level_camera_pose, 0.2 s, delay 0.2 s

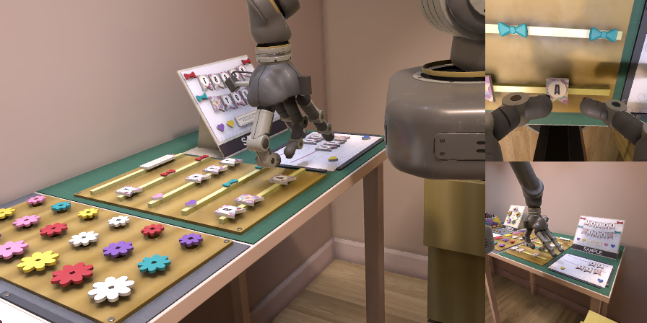R 46 275 874, 1 100 2, 59 -2 81, 29, tips 0 -27 158, 30 125 157, 0 25 160, -30 124 157. Camera 321, -3 30 95, 100 9 0
R512569469501600502559498581029t500500500i500500500m500500500r500500500

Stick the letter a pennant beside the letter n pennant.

R510572466500600500559500581029i500499500r500499501
